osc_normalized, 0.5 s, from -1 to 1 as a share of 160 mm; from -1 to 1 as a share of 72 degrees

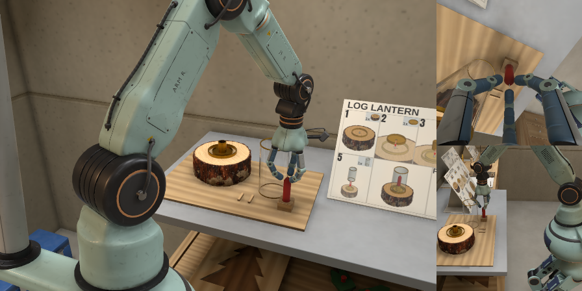R 435 -189 114, -1 0 -100, -99 12 0, 23, tips 0 -21 145, 16 9 144, -16 9 144. Base. Camera -477 -376 642, 83 36 -43, 39 -92 -2

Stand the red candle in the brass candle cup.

[0.000, -0.001, -0.107, 0.000, 0.000, 0.000, 0.55, 0.000, -0.016, 0.012, 0.035, 0.022, 0.019, -0.037, 0.021, 0.020, 0.000, 0.000, 0.000]
